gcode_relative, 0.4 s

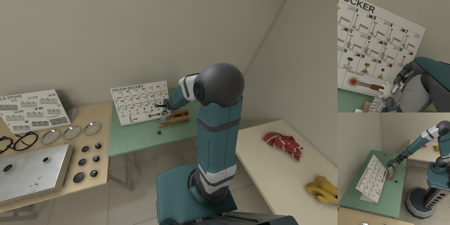R 550 108 163, 7 30 -95, 97 -22 0, 18, tips 16 23 107, 18 68 108, 7 45 63. Base. Head -10 50. Camera 16 160 778, 63 -11 -77, -17 -98 0

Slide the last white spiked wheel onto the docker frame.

G91 G1 X0.1 Y-0.5 Z-4.8 A0.0 B0.0 C0.0 S20.4
M100 (thumb) 0.1 -9.6 2.5
M100 (index) -0.6 11.0 3.3
